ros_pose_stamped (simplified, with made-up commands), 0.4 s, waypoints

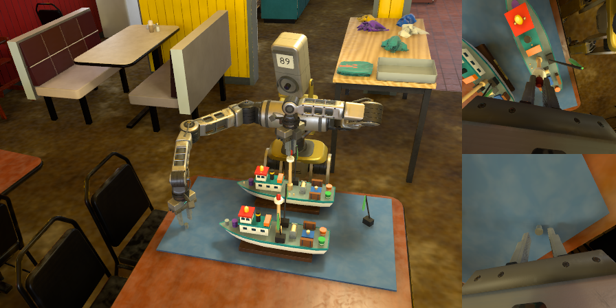R 546 -374 57, 0 0 -100, 88 -47 0, 36. L 302 21 280, 0 1 -100, -81 59 0, 15. Base. Camera 1723 229 1212, -80 -26 -55, -27 96 -6
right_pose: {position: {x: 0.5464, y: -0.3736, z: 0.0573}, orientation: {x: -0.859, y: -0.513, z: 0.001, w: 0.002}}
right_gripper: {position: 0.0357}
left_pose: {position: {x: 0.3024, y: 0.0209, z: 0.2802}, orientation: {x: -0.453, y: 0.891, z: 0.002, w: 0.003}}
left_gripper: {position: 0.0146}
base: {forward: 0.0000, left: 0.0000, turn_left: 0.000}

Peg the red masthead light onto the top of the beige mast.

right_pose: {position: {x: 0.5464, y: -0.3734, z: 0.0579}, orientation: {x: -0.860, y: -0.511, z: 0.001, w: 0.001}}
left_pose: {position: {x: 0.3023, y: 0.0208, z: 0.2769}, orientation: {x: -0.453, y: 0.891, z: 0.002, w: 0.003}}
left_gripper: {position: 0.0000}
base: {forward: 0.0002, left: 0.0001, turn_left: -0.001}
